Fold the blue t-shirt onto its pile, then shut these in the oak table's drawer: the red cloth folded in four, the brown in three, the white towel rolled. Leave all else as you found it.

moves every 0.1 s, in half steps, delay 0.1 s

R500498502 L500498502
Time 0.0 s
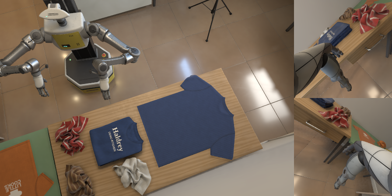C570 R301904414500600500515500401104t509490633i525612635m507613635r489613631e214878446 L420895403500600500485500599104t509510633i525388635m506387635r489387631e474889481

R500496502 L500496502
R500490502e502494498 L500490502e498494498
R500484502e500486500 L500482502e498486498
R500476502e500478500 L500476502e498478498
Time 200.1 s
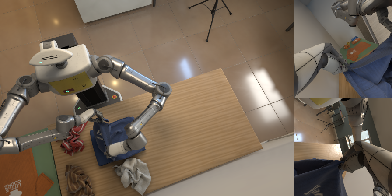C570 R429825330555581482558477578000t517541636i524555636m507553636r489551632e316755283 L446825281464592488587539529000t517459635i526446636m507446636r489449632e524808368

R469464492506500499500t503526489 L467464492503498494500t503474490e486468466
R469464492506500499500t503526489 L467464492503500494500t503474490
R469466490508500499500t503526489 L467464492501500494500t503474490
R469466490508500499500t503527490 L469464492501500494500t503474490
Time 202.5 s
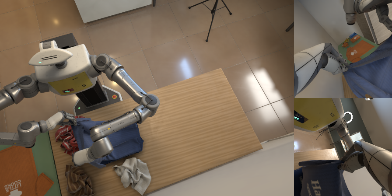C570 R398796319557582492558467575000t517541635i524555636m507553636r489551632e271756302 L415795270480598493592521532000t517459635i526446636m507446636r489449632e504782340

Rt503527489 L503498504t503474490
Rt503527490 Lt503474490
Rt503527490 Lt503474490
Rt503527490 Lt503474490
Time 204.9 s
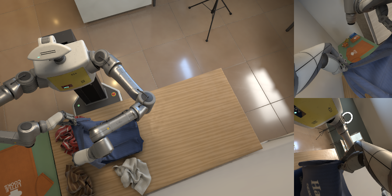C570 R398795319557582493558467575000t517541635i524555636m507553636r489551632e272757307 L415795270480598493592521532000t517459635i526446636m507446636r489449632e498783344

R511498479t503527490 L509498479t503474490 B487500500
R508498485t503526489 L508496485t503474490 B490500500
R506498487t503526489 L505498489t503474490 B492500500
R503500490t503526489 L505498491t503474490 B494500500
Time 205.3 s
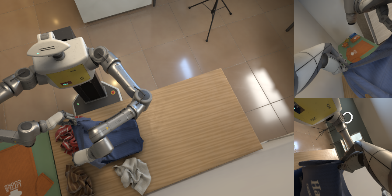C570 R398795319557582492558467575000t517541635i524555636m507553636r489551632e272758310 L415795271480598493592521532000t517459635i526446636m507446636r489449632e494783347

Rt503526489 Lt503474490
R502498502t503527490 Lt503474490
Rt503527490 Lt503474490
Rt503527490 Lt503474490
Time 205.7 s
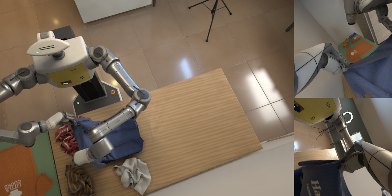C570 R398796319557582492558467574000t517541636i524555636m507553636r489551632e272758311 L415795270480598493592521532000t517459635i526446636m507446636r489449632e493783348

Rt503526489 Lt503474490
Rt503526489 Lt503474490
Rt503526489 Lt503474490
Rt503526489 Lt503474490
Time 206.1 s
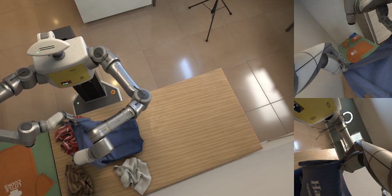C570 R398796319557582492558467575000t517541635i524555636m507553636r489551632e272758311 L415795270480598493592521532000t517459635i526446636m507446636r489449632e493783348

Rt503527490 Lt503474490
Rt503527490 Lt503474490
Rt503527490 Lt503474490
Rt503526489 Lt503474490
R509490507t503526489 L509490507t503474490
R523478513t503526489 L523480513t503474490
R530472516t503526489 L530472516500500498500t503474490
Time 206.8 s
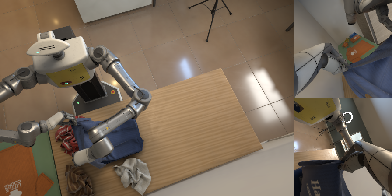C570 R399794319557582492558467575000t517541635i524555636m507553636r489551632e274756310 L416794271480598493592521532000t517459635i526446636m507446636r489449632e494782349

R532472516t503527490 L532470516t503474490
R531472514t503527490 L533472514t503474490
R529470513t503527490 L531474514502500498500t503474490
R528472515t503526489 L529472513t503474490
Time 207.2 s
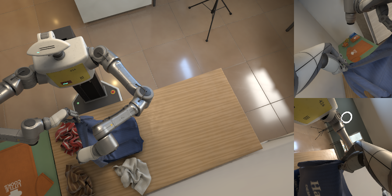C570 R405789322557582492558467575000t517541636i524555636m507553636r489551632e279753309 L423789273481598493593520532000t517459635i526446636m507446636r489449632e496780351

R528472515t503526489 L529472513t503474489
R531472514t503526489 L530472516500500498500t503474489
R531470514t503526489 L530472516t503474490
R530472516t503527490 L529470513500502498500t503474490
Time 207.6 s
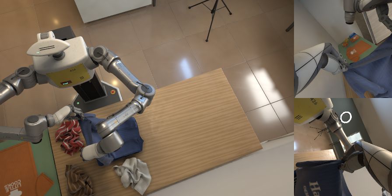C570 R412783324557582492558467574000t517541635i524555636m507553636r489551632e285749308 L429783276482598494593519532000t517459635i526446636m507446636r489449632e498777354

R528472515t503527490 L529472513t503474490
R527472513t503527490 L529472513502500496500t503474490
R529472513t503526489 L529474513t503474490e501476506
R529472513t503526489 L527472513501500494500t503474490
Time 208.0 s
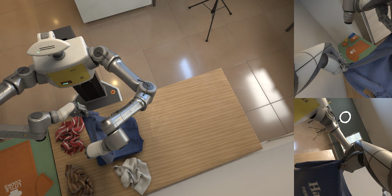C570 R419778327557582492558467575000t517541636i524555636m507553636r489551632e292744307 L436777278484598494593517532000t517459635i526446636m507446636r489449632e499774356

R529474513t503526489 L529472513501500494500t503474490
R529474513t503526489 L529474513503500494500t503474490
R529474513t503527490 L527474511t503474490
R527472513t503527490 L527472511500500496500t503474490
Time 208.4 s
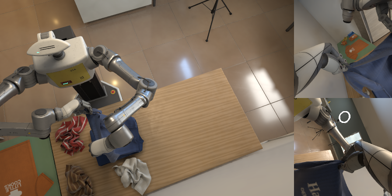C570 R425772329557582493558467575000t517541635i524555636m507553636r489551632e299740308 L443772281487599496594514532000t517459635i526446636m507446636r489449632e500769358

R527474513t503527490 L527472513501500494500t503474490
R527474513t503526489 L527472513503500494500t503474490
R527474513t503526489 L525474513t503474489
R519480508t503526489 L517482510500500496500t503474489
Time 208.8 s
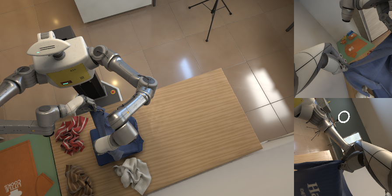C570 R432767331557582493558467575000t517541636i524555636m507553636r489551632e305736308 L449766283490599497594510532000t517459635i526446636m507446636r489449632e500765360

Rt503526489 L507492505t503474490
R498496502t503527490 Lt503474490
Rt503527490 Lt503474490
Rt503527490 Lt503474490
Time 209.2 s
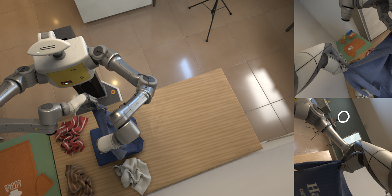C570 R435764332557582492558467575000t517541635i524555636m507553636r489551632e308734309 L452764284492600497594509532000t517459635i526446636m507446636r489449632e500763360

Rt503526489 Lt503474490
Rt503526489 L498496504t503474490
R498498504t503526489 L496498503t503474490
Rt503526489 Lt503474490
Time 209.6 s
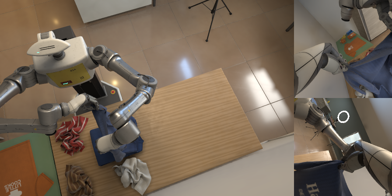C570 R435764332557582492558467575000t517541635i524555636m507553636r489551632e308734309 L452764283492600497594509532000t517459635i526446636m507446636r489449632e500763360

R496498502t503527490 Lt503474490
Rt503527490 Lt503474489
Rt503527490 Lt503474489
Rt503526489 Lt503474490
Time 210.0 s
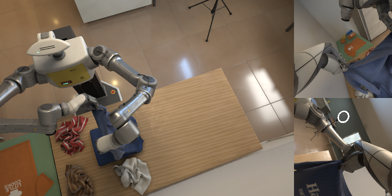C570 R434764332557582492558467575000t517541636i524555636m507553636r489551632e308734309 L452764283492600497594509532000t517459635i526446636m507446636r489449632e500763360

Rt503526489 Lt503474490
R498494504t503526489 L498494502t503474490
R498486504t503526489e502488498 L498484502t503474490e495484495
R498472502t503527490e502474498 L498472504t503474490e496472498
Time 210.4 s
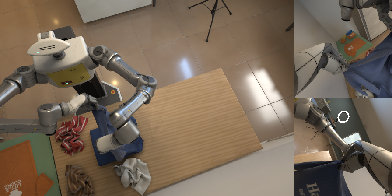C570 R434764332557582492558467575000t517541635i524555636m507553636r489551632e308734309 L452764283492600497594509532000t517459635i526446636m507446636r489449632e500763360

R498460504t503527490e502466498 L497460506t503474490e497462496
R498452504t503527490e504462498 L498450504t503474490e493458493
R498448504t503526489e504458498 L498448502t503474489e491454493
R498452502t503526489e502460498 L498452502t503474489e493456493
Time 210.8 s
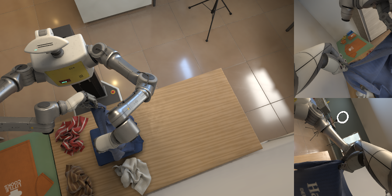C570 R435756332557582492558467575000t517541636i524555636m507553636r489551632e308726310 L452756284492600497594509532000t517459635i526446636m507446636r489449632e500755360

R498456502t503526489e502462496 L498456502t503474490e495460493
R498458502t503526489e502462496 L498456504t503474490e497460494
R498458502t503527490e502462496 L498458504t503474490e497460496
R498456504t503527490e502464496 L498458504t503474490e497460496
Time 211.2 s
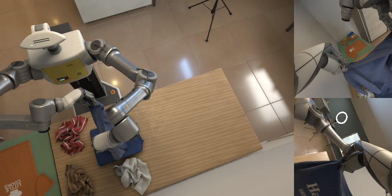C570 R434746332557582492558467575000t517541635i524555636m507553636r489551632e308716310 L452746283492600497594509532000t517459635i526446636m507446636r489449632e499745360

R498458504t503527490e502464496 L498458504t503474490e495460495
R498460504t503526489e502464496 L498458504t503474490e495462493
R498458504t503526489e502464496 L498458502t503474490e495462493
R498456502t503526489e502464496 L498456502t503474489e495460493
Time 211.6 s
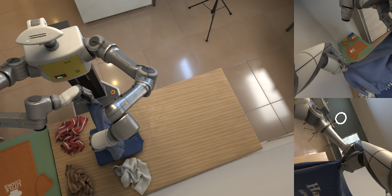C570 R434737332557582492558467575000t517541636i524555636m507553636r489551632e307707310 L452737284492600497594509532000t517459635i526446636m507446636r489449632e499736360

R498458502t503526489e502464496 L498458504t503474489e495460495
R498460504t503527490e502466496 L498460504t503474490e497462496
R498466504t503527490e503468494 L498466504t503474490e498466496
R498478504t503527490e503478492 L498476504t503474490e500476496
